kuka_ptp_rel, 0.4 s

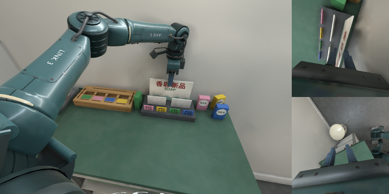R joints 85 57 -70 115 -99 102 147, 445 -263 184, 20 -8 -98, -98 3 -20, 32. L joints 105 23 -115 59 -70 81 142, 605 202 143, 3 2 -100, 94 34 4, 23. Torso joints 346. Base. Head 30 40. Camera 103 42 483, 66 38 -64, 50 -87 0

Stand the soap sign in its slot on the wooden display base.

L: PTP_REL {A1 -0.09, A2 0.00, A3 -0.03, A4 -0.01, A5 -0.03, A6 -0.08, A7 -0.02}
L: GRIP(18.3)
